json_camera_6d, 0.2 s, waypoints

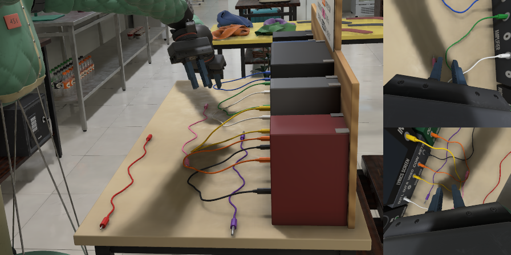R 24 -121 1501, 30 94 -14, -88 21 -43, 23. L 79 -150 1910, 27 65 71, 91 7 -41, 23. Base. Camera 567, -7 -94 -32
{"right": {"position": [0.024, -0.121, 1.501], "rotation": [0.373, -0.255, -0.892, -0.878, 0.214, -0.428], "gripper": 0.023}, "left": {"position": [0.079, -0.150, 1.910], "rotation": [0.319, -0.752, 0.576, 0.909, 0.072, -0.410], "gripper": 0.023}, "base": [0.000, 0.000, 0.000]}

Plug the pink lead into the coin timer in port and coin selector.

{"right": {"position": [0.003, -0.115, 1.489], "rotation": [0.277, -0.234, -0.932, -0.929, 0.180, -0.322], "gripper": 0.023}, "left": {"position": [0.059, -0.142, 1.914], "rotation": [0.185, -0.759, 0.624, 0.965, 0.019, -0.263], "gripper": 0.023}, "base": [0.000, 0.000, 0.000]}
